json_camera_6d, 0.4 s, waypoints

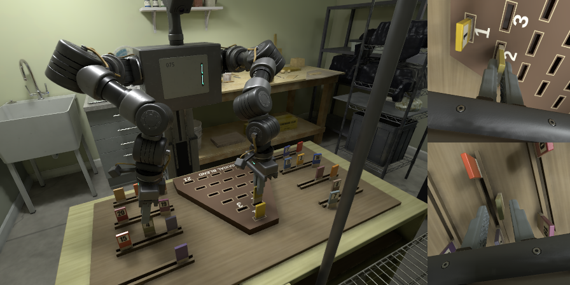R -196 204 640, -19 90 39, -31 -43 85, 30. L 144 150 724, 3 89 46, -41 -41 82, 7. Base. Camera 571, -4 -89 -46
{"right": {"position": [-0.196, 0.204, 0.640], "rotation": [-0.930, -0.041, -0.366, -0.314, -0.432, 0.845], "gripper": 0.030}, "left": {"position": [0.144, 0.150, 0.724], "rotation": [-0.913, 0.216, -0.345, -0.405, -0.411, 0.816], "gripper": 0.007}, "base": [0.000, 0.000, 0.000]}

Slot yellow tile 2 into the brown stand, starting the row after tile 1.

{"right": {"position": [-0.195, 0.204, 0.640], "rotation": [-0.930, -0.041, -0.366, -0.314, -0.432, 0.845], "gripper": 0.030}, "left": {"position": [0.146, 0.159, 0.731], "rotation": [-0.913, 0.224, -0.341, -0.406, -0.414, 0.815], "gripper": 0.000}, "base": [0.000, 0.000, 0.000]}
